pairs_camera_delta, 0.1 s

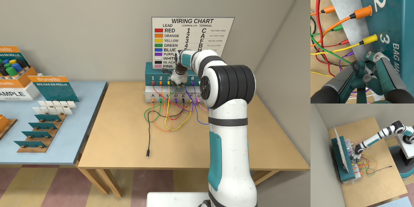R 140 -109 929, 0 47 88, 95 -27 14, 21, tips 0 25 105, 17 -5 147, 10 17 147, 4 -10 124, 23 10 79. Base. Head 0 45. Camera 1557, 0 -71 -71

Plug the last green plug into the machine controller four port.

position x=+0 y=+0 z=+0 grip=+12 thumb thumb_x=+0 thumb_y=+3 thumb_z=-6 index index_x=+6 index_y=+1 index_z=+0 middle middle_x=+4 middle_y=+5 middle_z=+0 ring ring_x=+8 ring_y=-6 ring_z=-12 little little_x=-2 little_y=-3 little_z=+13 | base forward=+0 left=+0 turn_left=+0.0
